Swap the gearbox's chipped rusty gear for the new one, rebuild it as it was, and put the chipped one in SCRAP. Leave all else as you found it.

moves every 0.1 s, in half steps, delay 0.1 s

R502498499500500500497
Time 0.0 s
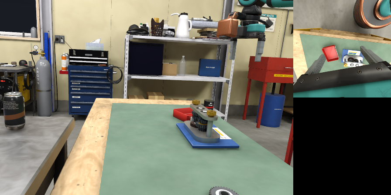C511 R595501470500600500545500411110

R498500497500510500500
R490506492500528500490
R475514488500560500500
R458524480500594500500
R444532475501622502492
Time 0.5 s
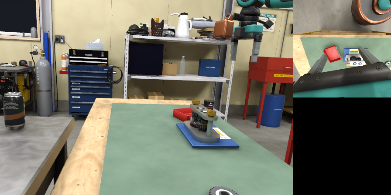C511 R593503469501600500530500405099

R438536472501638502500
R435538472501644502492
R435538472499646503500
R434538470499646503492
R434538470499646503500
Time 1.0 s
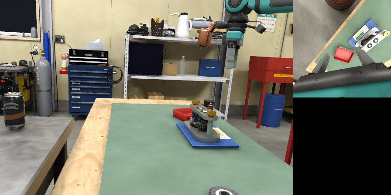C511 R581510465500600500445500416075

R434538470500646500492
R434540470500646500500
R435538472500646500491
R434538470500646500500
R435538472500648500500
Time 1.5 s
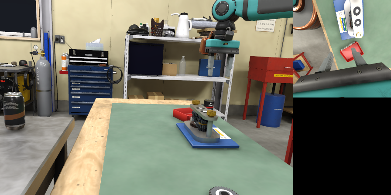C511 R568518459500600500400500495058

R432538471500648500492
R434538470500648500500
R434542470500646500493
R435552472500644500500
R442558474499630503500
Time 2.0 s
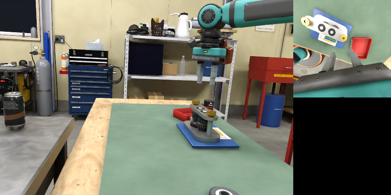C511 R555526454501600500438500579043

R458560480498598501500
R475552488498560501500
R490532492500530500500
hold
hold
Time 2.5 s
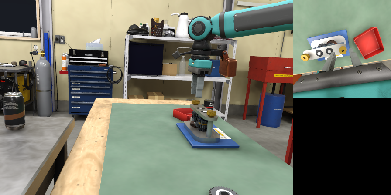C511 R548536451501600500487500599043

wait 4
R504496499
hold
R506494498
hold
hold
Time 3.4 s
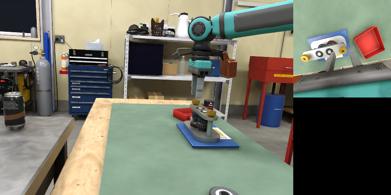C511 R548536451501600500487500599043

hold
R504510502
R508524504
R508538504
R507540503
R504532502
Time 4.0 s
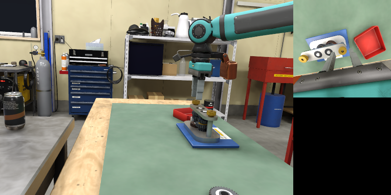C511 R549538452501600500487500599043

R503518501
hold
hold
hold
R502498499500500500460
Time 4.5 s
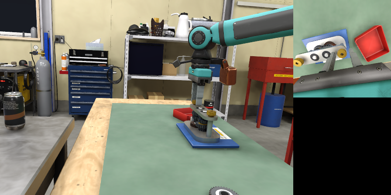C511 R549543452501600500487500599043

R502498499500500500460
R502496499500500500461
hold
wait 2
R503496498500474500500
R503496498500446500500
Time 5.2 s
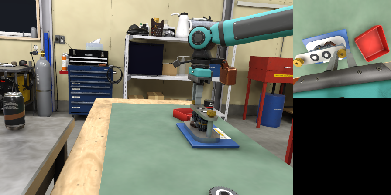C511 R549543452501600500487500599025

R503496498500408500500
R503496498500378500500
R503496498500358500500
R503496498500348500500
R503496498500344500500
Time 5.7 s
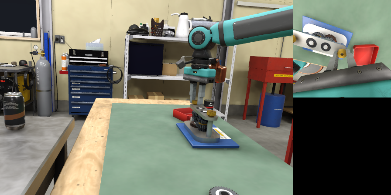C511 R549543452501600500438500578025

R503496498500342500500
R503496498500342500500
R505496497500342500500
R505496497500342500500
R505496497500342500500
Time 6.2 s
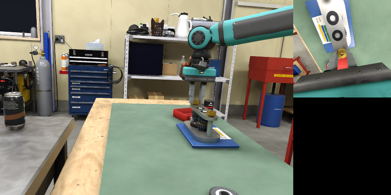C511 R548543452500600500402500479025

R505496497500342500500
R505496497500342500500
R506496498500342500500
R506496498500342500500
R506496498500342500500
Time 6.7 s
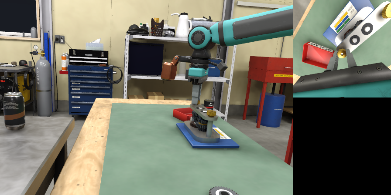C511 R548543452500600500467500406025

R506496498501342502500
R506496498501342502500
R506496498503342501500
R507496500502342499500
R507496500502342499500
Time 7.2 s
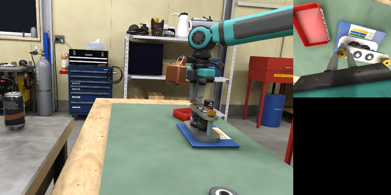C511 R548543452499600499555500416025

R507496500502342499500
R506496501502342499500
R506496501503342501500
R506496501503342501500
R506496501503358501500
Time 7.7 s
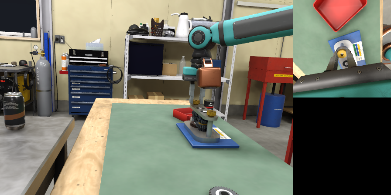C511 R548543452500600499599500513025

R506496501503380501500
R503496501503414501500
R503496501503448501511
hold
hold
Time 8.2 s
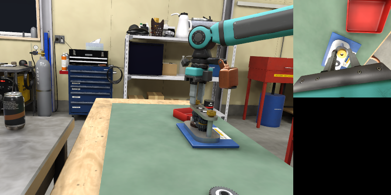C511 R549542452500600500571500570036

R502498499500496500500
hold
hold
hold
R504496499500530500500
R504496499500564500500
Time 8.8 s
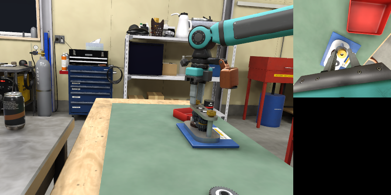C511 R549543452500600500569500572036

R504496499500604500500
R502498499500630500500
R502498499500646500500
R502498499498652501500
R503498501499656503500
